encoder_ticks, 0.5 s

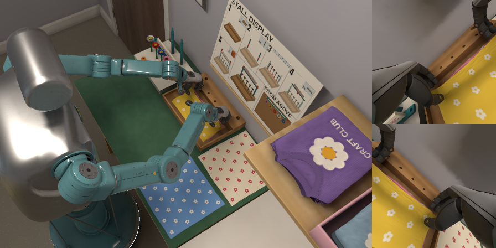R joints 57 7 -50 55 17 -59 40, 653 -98 53, 0 0 -100, 100 1 0, 27, tips 15 26 124, 21 68 125, 4 68 125. L joints 57 7 -51 55 17 -60 41, 651 98 52, 0 0 -100, -100 -1 0, 28, tips 15 -25 124, 21 -68 125, 4 -69 125. Torso joints 314. Base. Camera 101 -702 1399, 28 43 -86, 85 -52 2
2696,2123,1481,2672,2237,1375,2498,27,15,26,124,21,68,125,4,68,125,2698,2126,1469,2676,2238,1368,2518,28,15,-25,124,21,-68,125,4,-69,125,314,0,0,2048

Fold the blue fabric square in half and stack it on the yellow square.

2690,2160,1495,2800,2245,1276,2507,41,15,19,124,21,75,125,4,75,125,2693,2163,1480,2806,2241,1270,2530,41,15,-19,124,21,-75,125,4,-75,125,314,0,0,2048
